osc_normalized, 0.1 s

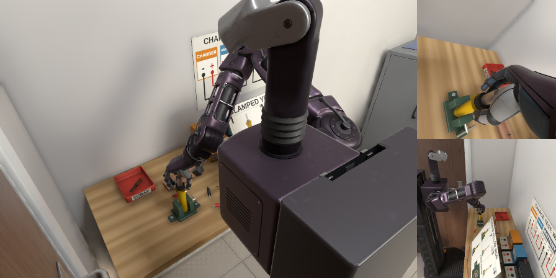R 362 64 125, 0 0 -100, 74 68 0, 36, tips 12 15 105, 20 64 106, 5 64 105, -8 34 53, -18 33 48. Base. Camera -189 265 697, 71 -40 -58, -52 -85 -6

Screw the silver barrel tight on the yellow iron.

[-0.001, 0.000, 0.002, 0.000, -0.002, 0.326, 0.09, 0.000, 0.000, 0.000, 0.000, 0.000, 0.000, 0.000, 0.000, 0.000, 0.000, 0.000, 0.000, 0.000, 0.000, 0.000, 0.000, 0.000, 0.000]
